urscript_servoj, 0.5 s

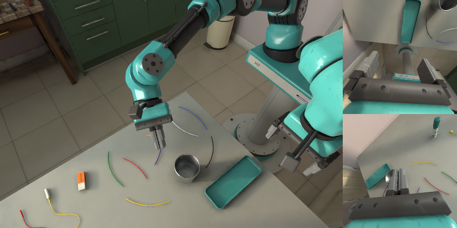R joints -14 65 41 36 56 116, 848 47 1002, 22 80 -56, 89 -40 -23, 1. L joints -11 28 93 -22 65 21, 628 257 1087, 0 0 -100, 0 -100 0, 94. Camera 966 277 1514, -32 -47 -82, -84 55 1
servoj([-0.2393, 1.1328, 0.7241, 0.6337, 0.9802, 2.0283]) # right
rq_move(251) # right
servoj([-0.1848, 0.4810, 1.6183, -0.3798, 1.1383, 0.3623]) # left
rq_move(0) # left

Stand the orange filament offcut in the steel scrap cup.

servoj([-0.2279, 1.0705, 0.8749, 1.1199, 0.9263, 1.7970]) # right
rq_move(255) # right
